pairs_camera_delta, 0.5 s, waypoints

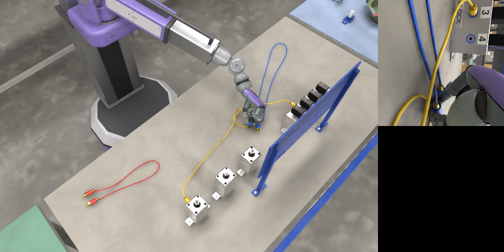R 244 -14 1214, -24 95 22, 93 29 -21, 0, tips 14 41 122, 20 64 123, 6 37 85, -8 30 75, -17 31 67. Base. Camera 1053, -4 -52 -85

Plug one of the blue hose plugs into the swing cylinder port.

position x=+0 y=+1 z=+5 rotation rx=+0.4 ry=-0.1 rz=+0.0 grip=+1 thumb thumb_x=+4 thumb_y=+27 thumb_z=-14 index index_x=-1 index_y=-27 index_z=-10 middle middle_x=+0 middle_y=-2 middle_z=-5 ring ring_x=+0 ring_y=-2 ring_z=-7 little little_x=+2 little_y=-1 little_z=-8 | base forward=+0 left=+0 turn_left=+0.0
